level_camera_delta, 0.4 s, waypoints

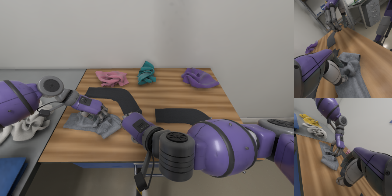R -59 399 175, -20 95 24, -62 -31 72, 35, tips 15 22 125, 21 71 125, 4 71 125, -13 72 121. L -223 472 267, 0 100 0, -100 0 -1, 8, tips 15 -35 124, 20 -57 126, 4 -59 125, -14 -63 123. Base. Head 0 50. Camera 1303, 0 77 64, 100 0 0

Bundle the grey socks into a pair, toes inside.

R500500500500500500501t500500500m500500500r500500500 L500500500500500500526t500512501i501486500m500488499r501491499 B500500500 E500499
